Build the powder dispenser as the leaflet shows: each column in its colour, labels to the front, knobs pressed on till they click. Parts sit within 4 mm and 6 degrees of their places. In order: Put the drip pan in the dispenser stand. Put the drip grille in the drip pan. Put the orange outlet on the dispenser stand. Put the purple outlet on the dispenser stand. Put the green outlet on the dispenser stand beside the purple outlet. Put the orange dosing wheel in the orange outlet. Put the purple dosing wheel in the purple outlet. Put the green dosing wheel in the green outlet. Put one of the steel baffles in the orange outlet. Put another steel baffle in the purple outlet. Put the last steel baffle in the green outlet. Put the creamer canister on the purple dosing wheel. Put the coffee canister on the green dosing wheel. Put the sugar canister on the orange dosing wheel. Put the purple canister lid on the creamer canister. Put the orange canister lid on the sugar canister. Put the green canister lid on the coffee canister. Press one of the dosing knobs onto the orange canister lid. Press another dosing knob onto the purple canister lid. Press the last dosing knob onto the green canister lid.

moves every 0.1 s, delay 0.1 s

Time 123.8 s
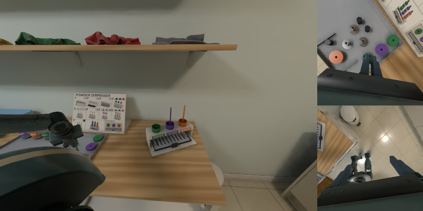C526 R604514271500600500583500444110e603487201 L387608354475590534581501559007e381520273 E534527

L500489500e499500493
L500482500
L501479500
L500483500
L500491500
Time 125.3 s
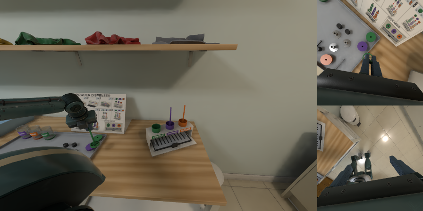C526 R604514271500600500583500444110e603487201 L408591367483591539592500540007e382522280 E534527

L549484522500514500500
L549484520500514500500
L549484519500514500500
L550484517500515499500
L551484515500514499500
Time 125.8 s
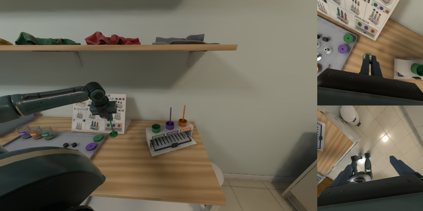C526 R604514271500600500583500444110e603487201 L433583378493591541599501515007e385532297 E534527

L551483514501512500500
L552484513501510500500
L552484511500506500500
L551484510
L549485508e544516537
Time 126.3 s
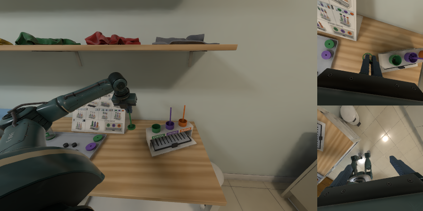C526 R604514271500600500583500444110e603487201 L460574384501591542600500497007e399546318 E534527

L547486506
L544490504
L542497503
L540504503
L539508502
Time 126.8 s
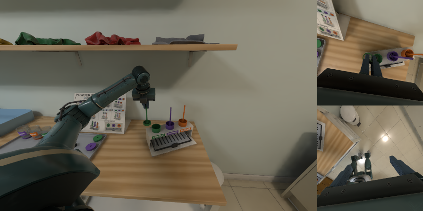C526 R604514271500600500583500444110e603487201 L484570387501591542600500498007e420552334 E534527

L531508500
L521506500
L510503500
L504501500
hold
